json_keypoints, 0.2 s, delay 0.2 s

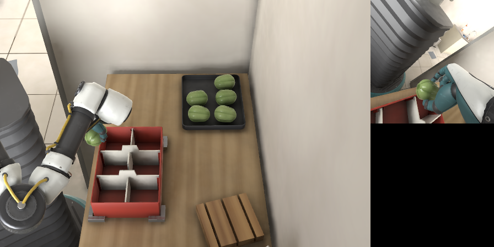R 277 -225 155, 7 10 -99, -29 95 8, 30, tips 15 16 124, 15 76 126, 6 45 63, -10 43 56, -22 42 51. Base. Camera 62 -1088 1140, 34 57 -74, 86 -52 0
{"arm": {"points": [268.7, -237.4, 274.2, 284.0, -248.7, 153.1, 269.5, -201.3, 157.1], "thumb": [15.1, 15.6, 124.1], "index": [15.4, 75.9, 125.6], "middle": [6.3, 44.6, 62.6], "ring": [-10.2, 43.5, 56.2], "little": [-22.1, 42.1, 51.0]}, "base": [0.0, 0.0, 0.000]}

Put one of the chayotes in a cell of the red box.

{"arm": {"points": [327.5, -306.8, 280.2, 341.1, -309.8, 159.8, 331.3, -276.9, 162.8], "thumb": [15.3, 28.5, 122.2], "index": [16.7, 62.1, 123.4], "middle": [6.3, 44.2, 62.8], "ring": [-10.4, 42.8, 56.0], "little": [-21.3, 41.3, 50.7]}, "base": [-0.1, 0.0, -0.001]}
